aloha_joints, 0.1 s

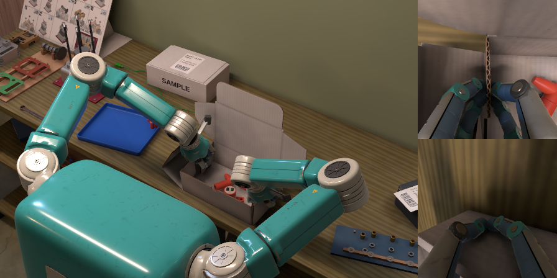R joints 103 47 -98 119 60 -74 -29, 489 -137 39, 54 -8 -84, -53 74 -42, 29, tips 0 -8 125, 9 0 124, 0 34 123, -36 0 123. L joints 106 45 -99 111 71 -64 -130, 506 103 49, 46 -2 -89, 62 -70 34, 0, tips 0 7 121, 7 0 124, 0 -7 123, -8 0 122. Torso joints 326. Base. Camera -624 -695 1296, 63 43 -64, 56 -83 -1
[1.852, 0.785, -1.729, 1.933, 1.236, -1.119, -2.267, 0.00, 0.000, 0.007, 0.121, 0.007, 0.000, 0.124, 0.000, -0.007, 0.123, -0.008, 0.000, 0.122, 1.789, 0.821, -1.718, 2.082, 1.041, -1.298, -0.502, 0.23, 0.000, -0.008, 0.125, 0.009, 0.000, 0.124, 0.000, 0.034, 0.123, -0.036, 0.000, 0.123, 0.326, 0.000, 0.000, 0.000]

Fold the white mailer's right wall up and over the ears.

[1.845, 0.783, -1.725, 1.926, 1.258, -1.104, -2.289, 0.00, 0.000, -0.019, 0.099, -0.034, 0.000, 0.080, 0.000, 0.031, 0.083, 0.029, 0.000, 0.084, 1.773, 0.810, -1.735, 2.091, 0.983, -1.300, -0.471, 0.00, 0.000, 0.015, 0.106, -0.024, 0.000, 0.095, 0.000, -0.001, 0.105, 0.000, 0.000, 0.106, 0.325, 0.000, 0.000, -0.001]
